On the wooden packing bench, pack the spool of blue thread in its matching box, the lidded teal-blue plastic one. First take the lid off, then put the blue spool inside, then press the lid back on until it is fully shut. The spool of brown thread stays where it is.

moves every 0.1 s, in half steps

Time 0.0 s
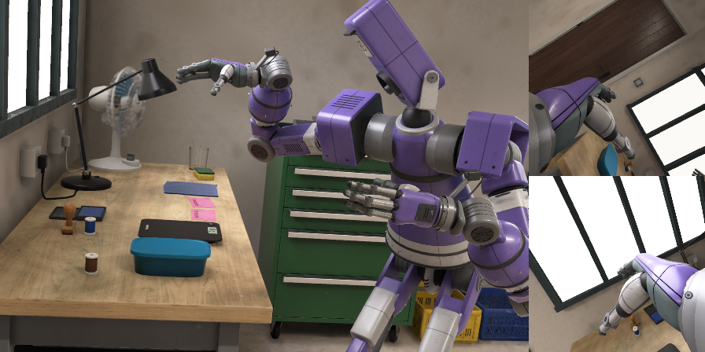C511 R459522660438543434421469554096t515488623i521606624m504606625r487607622e508567728 L552557549419486557557502582096t515512623i521394624m504394625r487393622e654612575

hold
hold
R500498500e496500498 L500498500e498504496
Re492502496 Le496508490
Re490504494 L500498500e495514486
Re486504493 Le493516482
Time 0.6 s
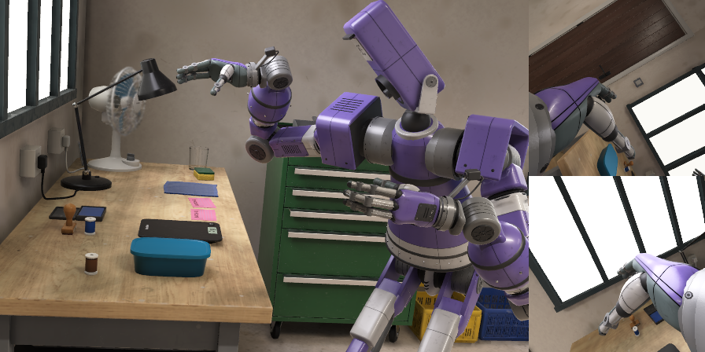C511 R459522660438543434421469554096t515488623i521606624m504606625r487607622e507567728 L552557549419487557557502582096t515512623i521394624m504394625r487393622e653614573

Re484506491 Le493520480
Re482506489 Le491522476
Re482506489 Le489524474
Re482506487 Le487524471
Re482508487 Le485524471
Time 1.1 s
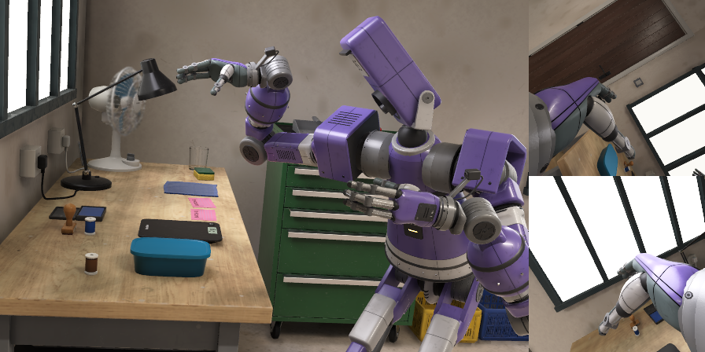C511 R459522660438543434421469554096t515488623i521606624m504606625r487607622e503569725 L552557549419487557557502582096t515512623i521394624m504394625r487393622e651619567

Re483508485 Le485524471
Re485508485 Le485524469
Re485508485 Le485522467
Re485508485 Le485522469
Re487508485 Le485520471
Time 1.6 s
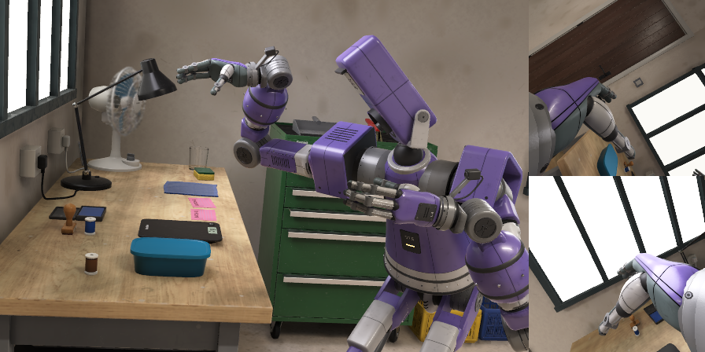C511 R459522660438543434421469554096t515488623i521606624m504606625r487607622e499571721 L552557549419487557557502582096t515512623i521394624m504394625r487393622e647625559

R500500500e488508488 Le487516475
Re490508490 L500502500e489514480
R500502500e494506492 Le493510486
Re496504494 L500502500
hold
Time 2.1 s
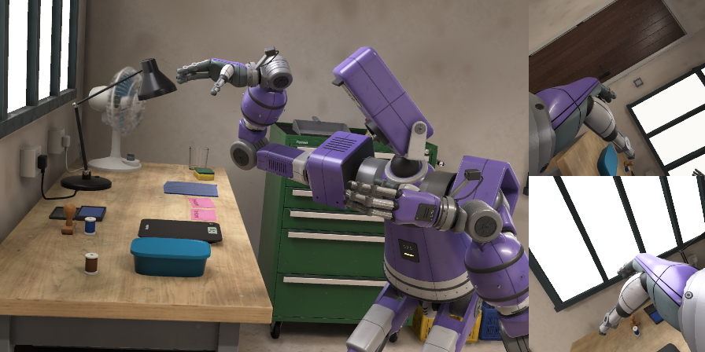C511 R459522660438543434421469554096t515488623i521606624m504606625r487607622e496572718 L552557549419486557557502582096t515512623i521394624m504394625r487393622e644628554

hold
hold
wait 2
Rt500497499i500504498m500502499
Rt499489495i500513494m500508496r500505498
Rt499482490i500520488m500515491r500513492
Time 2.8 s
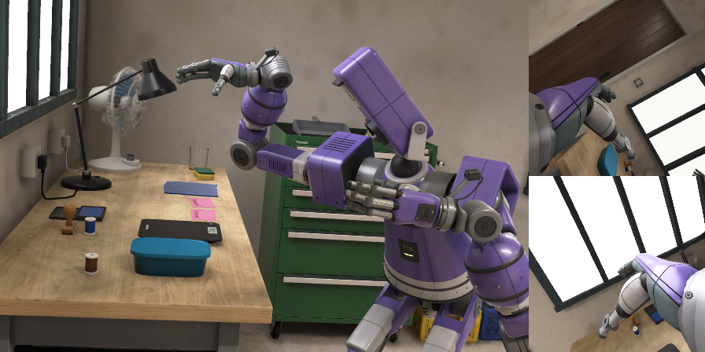C511 R459522660438543434421469554096t514481620i521612622m504611623r487609621e496573718 L552557549419486557557502582096t515512623i521394624m504394625r487393622e644629554

Rt502480486i500521485m500516489r500516489
Rt502486488i500514488m500515488r500515488
Ri500509490m500510491
Rt498497497i500503496r500508493
Rt499499499r500505496
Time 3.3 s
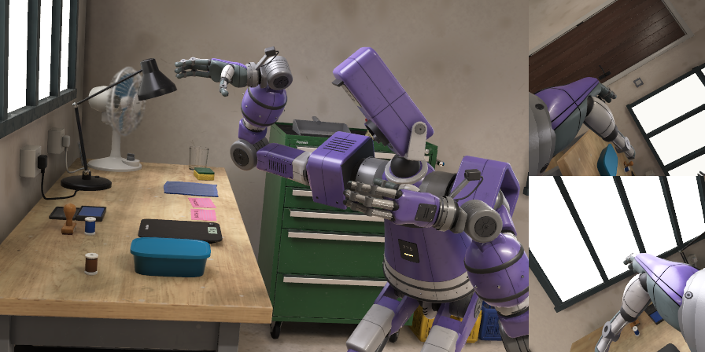C511 R459522660438543434421469554096t515464607i521631607m504630608r487629606e496573718 L552557549419486557557502582096t515512623i521394624m504394625r487393622e644629554

R498500500t499502502i500494505m500497503r500498502
R492504500506498502500t500508507i500489509m500491508r500490509
R482508499514494505500t500512509i500487510m500488509r500489509
R470512501522490507500t500511508i500486510m500488509r500488509
R462514500528486509500t500508505i500487508m500488508r500488508
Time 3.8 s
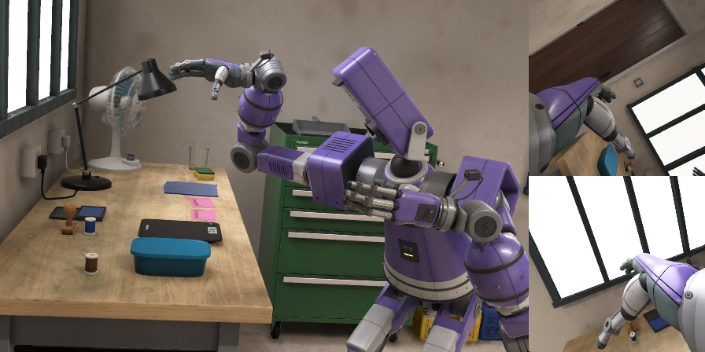C511 R455524660440548436420461546096t515476616i521615619m504617619r487617616e497575719 L552557549419486557557502582096t515512623i521394624m504394625r487393622e644629554

R458520498532484511500t500505503i500487507m500489507r500488507
R456524498534484511500t500504502i500486505m500488505r500487504
R456526500534484511500t500504502i500488502m500488502r500487502
R458530498534484511500t500507504i500491501m500489501r500489500
R460534498534484511500t500508504i500491500m500488500r500488500
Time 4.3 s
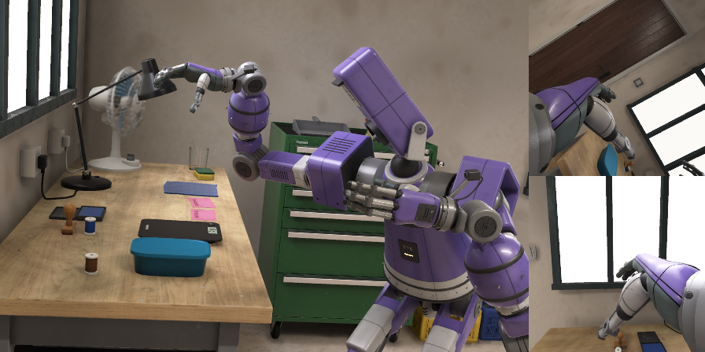C511 R444531660443561444420443519096t515484621i521596625m504598625r487597621e499581721 L552557549419486557557502582096t515512623i521394624m504394625r487393622e644629554

R458538498534484511500t500511504i500488500m500488500r500488500
R460540498534484511500t500513502i500488500m500488500r500489500
R462542496534484511500t500510501i500495500m500495500r500495500
R462544496534484511500t500510500i500497500m500495500r500497500
R462546496534484511500t500512500i500499500
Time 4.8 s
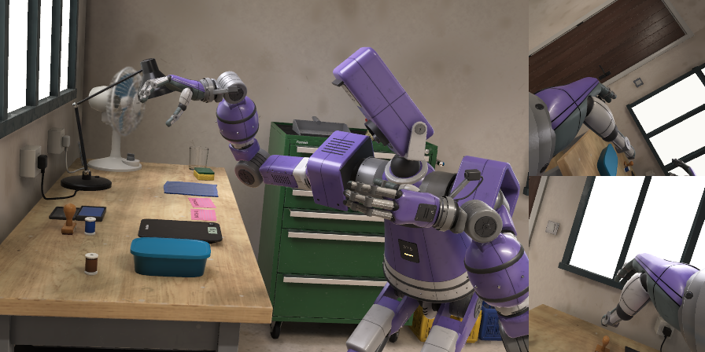C511 R433542660444570456426434488068t515501624i521584625m504585625r488585622e501585722 L552557549419486557557502582096t515512623i521394624m504394625r487393622e644629554

R464550497534484511500t500504501i500497500m500498500
R466552495536484511500t501520500i500488499m500493499
R470554495534484511500t500503500i500501500m500499500
R472556493534484511500t500500499i500504500m500501500
R478560493534484511500t500496499
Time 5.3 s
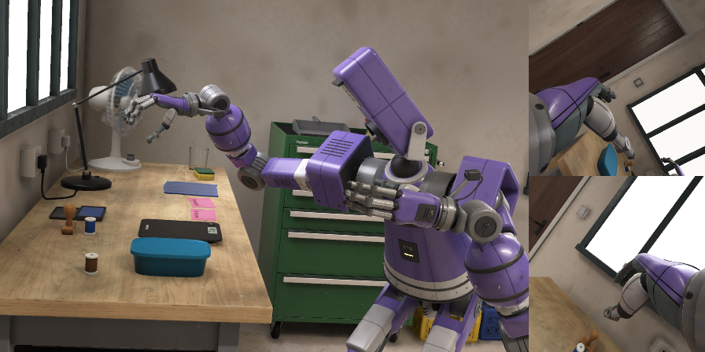C511 R425557659442576470437435458057t515510625i521582625m504582625r488584622e502588724 L552557549419486557557502582096t515512623i521394624m504394625r487393622e644629554

R484564493536484511500i500502500
R486568491536484511500
R488566490534484511500e512504510
R488568492534482511500
R488566494534482511500
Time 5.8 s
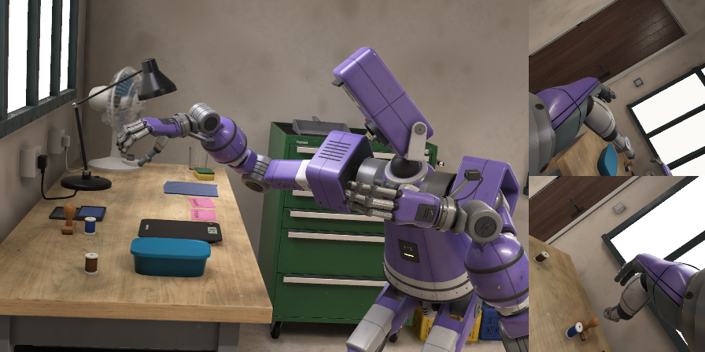C511 R422574657437577485451447431058t515511624i521583625m504583625r488584622e505590726 L552557549419486557557502582096t515512623i521394624m504394625r487393622e644629554

R484566493534484511500
R480566493536484511500
R476566495534484511500
R472566495534484509500
R470568495536484511500
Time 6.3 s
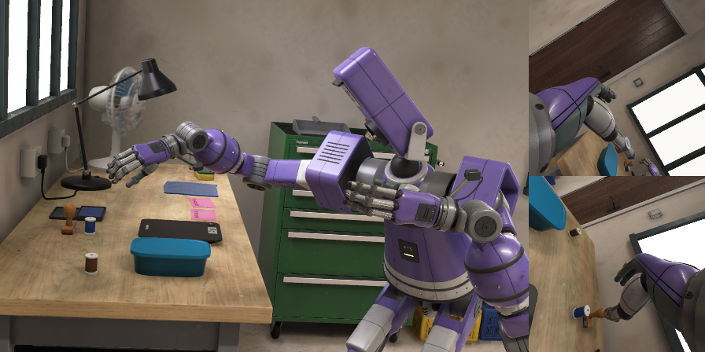C511 R416591656431573499467468411058t515511624i521583625m504583625r488584622e505590726 L552557549419486557557502582096t515512623i521394624m504394625r487393622e644629554

R470568495534484511500
R470570495534484511500
R472570495534484511500
R474566497530486509500
R478558497526488509500
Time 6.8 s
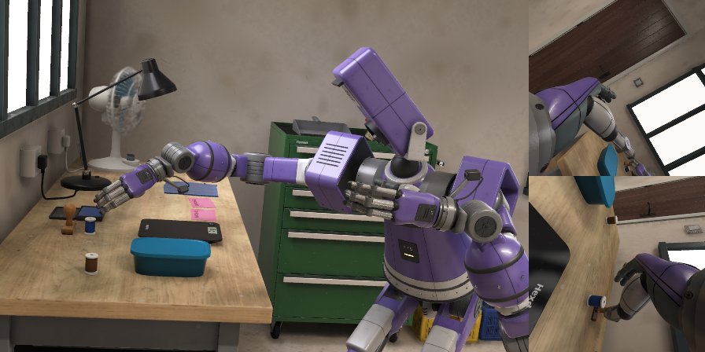C511 R408608655424564509482493402058t515511624i521583625m504583625r488584622e502586724 L552557549419487557557502582096t515512623i521394624m504394625r487393622e644629554

R484540499518490507500
R490524500512494504500
R494512500506498500500
hold
hold
hold
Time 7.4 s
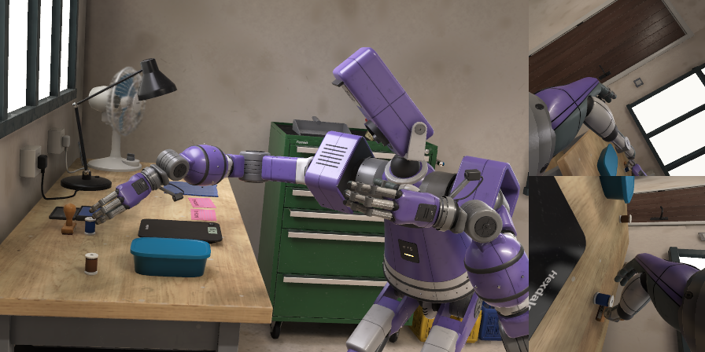C511 R406613655422562511486500401058t515511624i521583625m504583625r488584622e500585722 L552557549419486557557502582096t515512623i521394624m504394625r487393622e644629554

R488512502t500501500i500499500m500499500r500495500
R474524505t500513499i500493500m500497500
R468530507t500503500i500498500m500498500r500498500
R470528507t500508500i500495500m500497500r500499500
R474522505t500497500i500499500
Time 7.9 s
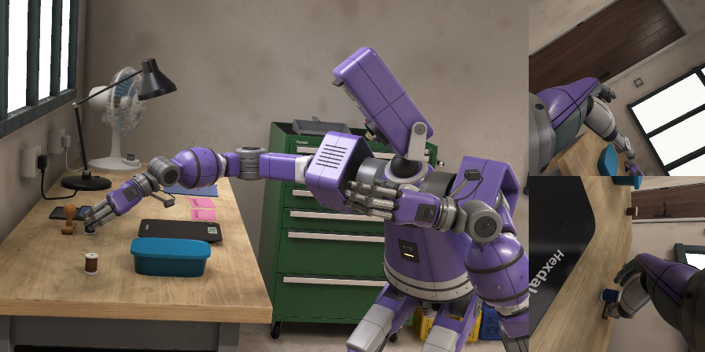C511 R399619657422562511486500401046t515518624i521578625m504580625r488580622e498582720 L552557549419486557557502582096t515512623i521394624m504394625r487393622e644629554

R480516501i500499500m500498500
R490508500t500496500
R496502500
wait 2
Rt500503500i500497500m500498500r500497500
Rt500505500i500495500m500495500r500495500
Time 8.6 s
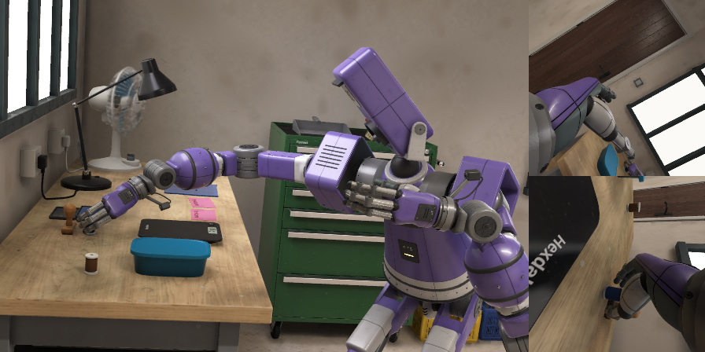C511 R397621657422562511486500401048t515515624i521578625m504579625r488579622e496580718 L552557549419486557557502582096t515512623i521394624m504394625r487393622e644629554

Ri500495500r500495500
Rt500504500i500495500m500495500r500495500
Rt500504500i500495500m500495500r500495500
Ri500495500m500495500r500495500
Rt500503500i500495500m500495500r500495500
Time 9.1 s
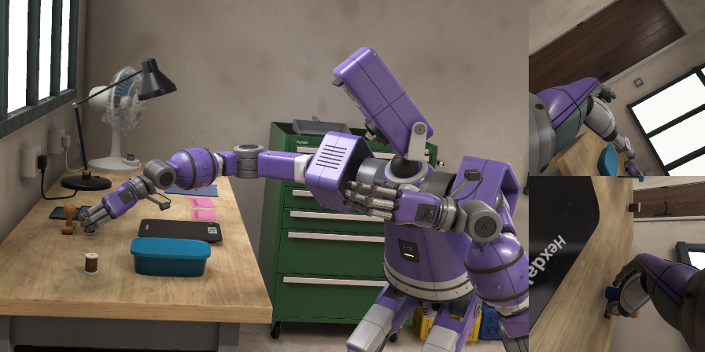C511 R397621657422562511486500401033t515522624i521569625m504570625r488571622e496580718 L552557549419486557557502582096t515512623i521394624m504394625r487393622e644629554

Rt500503500i500495500m500495500r500495500
Rt500504500i500495500m500495500r500495500
Ri500495500m500495500r500495500
Rt500504500i500495500m500495500r500495500
Rt500504500i500495500m500495500r500495500
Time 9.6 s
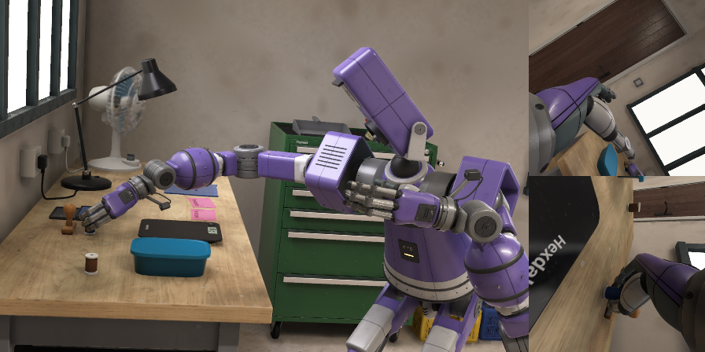C511 R397621657422562511486500401021t515526624i521562626m504563625r488563622e496580718 L552557549419486557557502582096t515512623i521394624m504394625r487393622e644629554

Rt500504500i500495500m500495500r500495500
Rt499504500i500494500m500495500r500495500
Rt499502500i500496500m500495500r500495500
Rt500499500i500499499m500495500r500495500
Ri500500499m500495500r500495500
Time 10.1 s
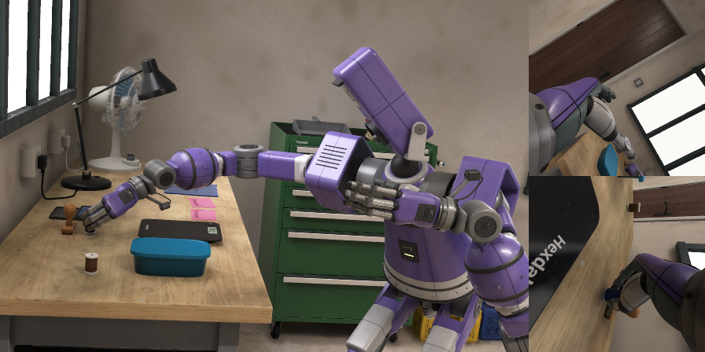C511 R397621657422562511486500401013t515528625i521557626m504556626r488556622e496580718 L552557549419486557557502582096t515512623i521394624m504394625r487393622e644629554

Rt501507499i500495499m500500499r500495500
Rt501516496i500491498m500499499
Rt501518495i500490497m500499498
Rm500497498
Ri499489496m500496498r500497499
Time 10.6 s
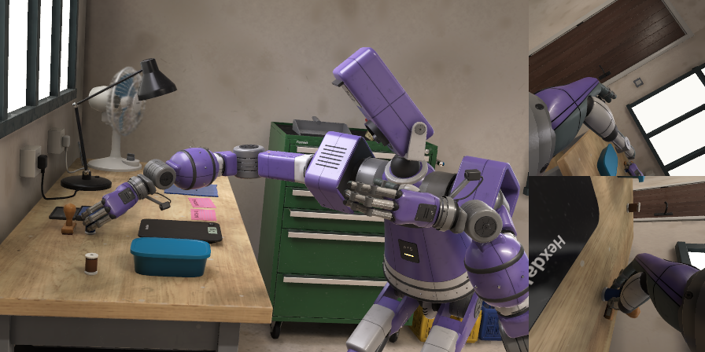C511 R397620657422562511486500401011t515530624i522556626m504555625r487552622e496580718 L552557549419486557557502582096t515512623i521394624m504394625r487393622e644629554

Rt501516495
Rt501517495i498488496
hold
R500498500t502518495
R500480500i499487495m501495498
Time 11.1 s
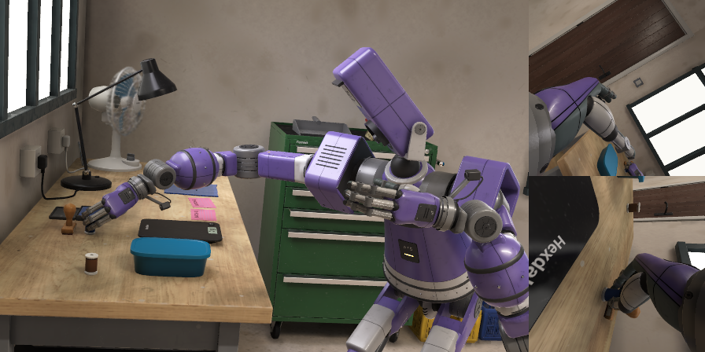C511 R397620657422562511486500401011t515530624i521556626m504555625r487550622e496581718 L552557549419486557557502582096t515512623i521394624m504394625r487393622e644629554

R500456500
R502430496t502518494
R510422490t501519494i499486495
R531432469
R552454444t502520494i500486494
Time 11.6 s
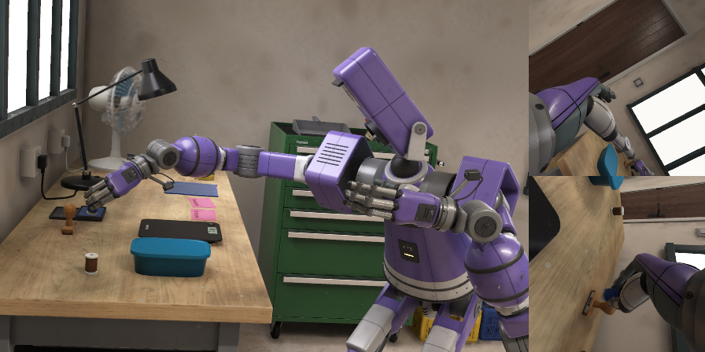C511 R400605654422562511486500401010t515530624i520556626m504555625r487550622e497580718 L552557549419486557557502582096t515512623i521394624m504394625r487393622e644629554

R569478427i500485494
R577494419t502521493
R581502415
R579502417
R579502417
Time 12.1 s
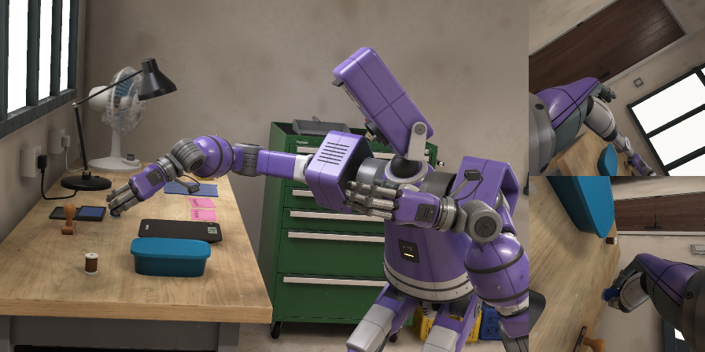C511 R420602634422561511486500401010t515530624i522556626m505555625r487550622e495578716 L552557549419486557557502582096t515512623i521394624m504394625r487393622e644629554

R581502415
R579502417
R579502417e470460449
R581504417e468462439
R581504417
